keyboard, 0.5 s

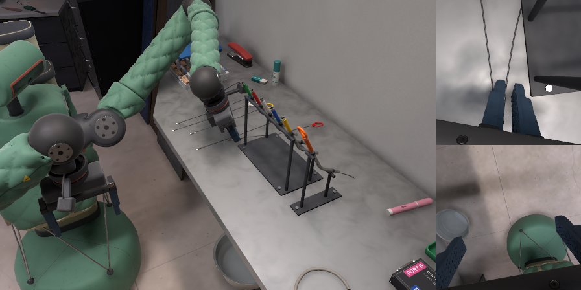R -284 595 501, 0 100 0, -89 0 -45, 110. L 35 694 895, 39 92 6, 15 0 -99, 10. Camera 710, -2 63 78, 100 3 0

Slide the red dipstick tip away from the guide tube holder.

L> a6 f1 s2 k1 j4
